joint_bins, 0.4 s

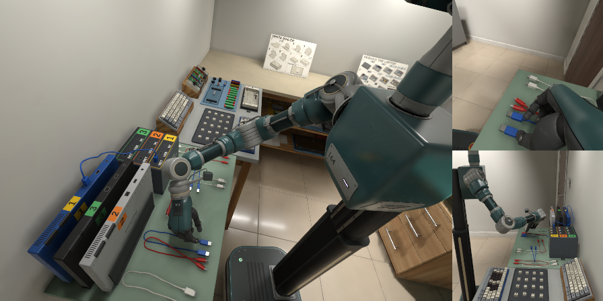R joints 32 24 -48 85 83 -77 -33, 412 28 59, -47 10 -87, 21 98 0, 9, tips 15 29 124, 15 64 125, 7 43 74, -10 40 66, -22 39 59. Torso joints 794. Base. Camera 440 329 716, -14 -72 -68, -99 4 16

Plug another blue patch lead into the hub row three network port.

127 126 128 121 131 127 124 25 128 128 128 128 128 128 128 128 128 128 128 128 128 128 128 128 128 128 128
